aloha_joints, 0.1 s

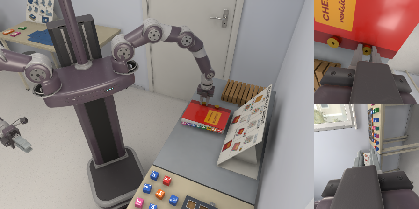R joints 94 59 34 98 -127 -73 75, 219 -340 220, 81 56 -19, -9 -20 -98, 17. L joints 78 65 31 59 0 25 -123, 152 623 55, 0 0 -100, -70 -71 0, 23. Torso joints 831. Base. Camera 1051 -42 1016, -70 27 -66, 40 92 -5
[1.363, 1.141, 0.532, 1.032, 0.008, 0.439, -2.148, 0.25, 1.644, 1.027, 0.585, 1.714, -2.214, -1.267, 1.307, 0.19, 0.831, 0.000, 0.000, 0.000]

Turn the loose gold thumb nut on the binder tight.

[1.363, 1.138, 0.534, 1.035, 0.009, 0.438, -2.141, 0.53, 1.644, 1.027, 0.585, 1.714, -2.214, -1.267, 1.307, 0.19, 0.831, 0.000, 0.000, 0.000]
